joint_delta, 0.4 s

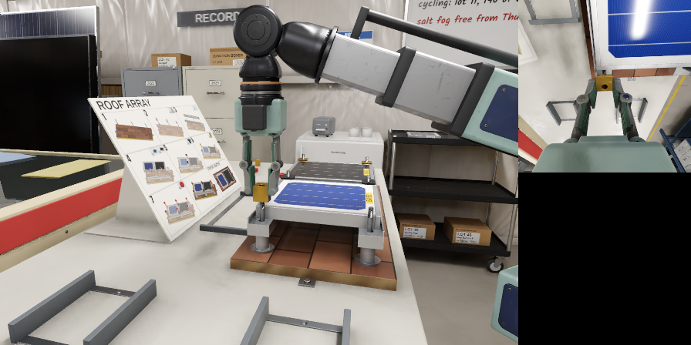R joints -54 108 74 74 1 -109 -85, 385 467 1011, -1 0 -100, -65 -76 1, 25. Torso joints 557. Base. Camera -122 709 1157, 88 -41 -22, -42 -91 0

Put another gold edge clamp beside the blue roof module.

R513487504504528491495491 B500500500
